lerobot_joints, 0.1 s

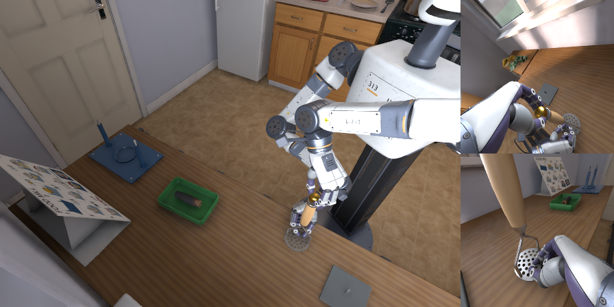R joints 38 9 -93 105 -17 -93 145, 424 113 14, 42 54 -73, 79 -61 0, 0, tips 19 36 122, 17 55 122, 7 43 73, -10 41 64, -21 39 58. L joints 127 14 -123 110 112 -96 167, 442 122 264, 0 -1 -100, -3 -100 1, 17, tips 16 -29 124, 24 -62 125, 7 -61 125, -10 -43 56, -22 -42 51. Torso joints 673. Base. Camera 829 372 854, -31 -61 -73, -89 45 0
{"right_j1.pos": 37.7, "right_j2.pos": 8.8, "right_j3.pos": -93.0, "right_j4.pos": 104.9, "right_j5.pos": -17.2, "right_j6.pos": -93.0, "right_j7.pos": 145.3, "right_grip.pos": 0, "right_thumb_x.pos": 19.3, "right_thumb_y.pos": 36.0, "right_thumb_z.pos": 122.3, "right_index_x.pos": 17.2, "right_index_y.pos": 54.6, "right_index_z.pos": 122.2, "right_middle_x.pos": 6.5, "right_middle_y.pos": 43.5, "right_middle_z.pos": 72.8, "right_ring_x.pos": -9.8, "right_ring_y.pos": 40.6, "right_ring_z.pos": 64.3, "right_little_x.pos": -21.4, "right_little_y.pos": 39.4, "right_little_z.pos": 58.1, "left_j1.pos": 127.5, "left_j2.pos": 14.1, "left_j3.pos": -123.2, "left_j4.pos": 109.9, "left_j5.pos": 111.9, "left_j6.pos": -96.0, "left_j7.pos": 166.7, "left_grip.pos": 18, "left_thumb_x.pos": 15.8, "left_thumb_y.pos": -28.7, "left_thumb_z.pos": 124.1, "left_index_x.pos": 24.4, "left_index_y.pos": -61.7, "left_index_z.pos": 124.9, "left_middle_x.pos": 6.9, "left_middle_y.pos": -60.8, "left_middle_z.pos": 125.4, "left_ring_x.pos": -10.0, "left_ring_y.pos": -43.3, "left_ring_z.pos": 55.7, "left_little_x.pos": -21.9, "left_little_y.pos": -42.1, "left_little_z.pos": 50.6, "t1.pos": 672.5, "forward.pos": 0.0, "left.pos": 0.0, "turn_left.pos": 0.0}

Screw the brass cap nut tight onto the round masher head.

{"right_j1.pos": 37.4, "right_j2.pos": 8.6, "right_j3.pos": -93.2, "right_j4.pos": 103.6, "right_j5.pos": -16.7, "right_j6.pos": -92.4, "right_j7.pos": 145.4, "right_grip.pos": 9, "right_thumb_x.pos": 15.1, "right_thumb_y.pos": 29.6, "right_thumb_z.pos": 123.9, "right_index_x.pos": 15.4, "right_index_y.pos": 63.6, "right_index_z.pos": 125.2, "right_middle_x.pos": 6.2, "right_middle_y.pos": 43.5, "right_middle_z.pos": 72.2, "right_ring_x.pos": -9.8, "right_ring_y.pos": 40.6, "right_ring_z.pos": 64.3, "right_little_x.pos": -21.4, "right_little_y.pos": 39.3, "right_little_z.pos": 58.0, "left_j1.pos": 126.9, "left_j2.pos": 14.0, "left_j3.pos": -123.5, "left_j4.pos": 109.8, "left_j5.pos": 111.3, "left_j6.pos": -95.6, "left_j7.pos": 166.9, "left_grip.pos": 3, "left_thumb_x.pos": 17.0, "left_thumb_y.pos": -55.1, "left_thumb_z.pos": 114.0, "left_index_x.pos": 22.0, "left_index_y.pos": -50.3, "left_index_z.pos": 120.8, "left_middle_x.pos": 5.5, "left_middle_y.pos": -44.7, "left_middle_z.pos": 117.4, "left_ring_x.pos": -10.3, "left_ring_y.pos": -42.7, "left_ring_z.pos": 55.9, "left_little_x.pos": -21.4, "left_little_y.pos": -41.7, "left_little_z.pos": 51.0, "t1.pos": 671.9, "forward.pos": 0.0, "left.pos": 0.0, "turn_left.pos": 0.0}
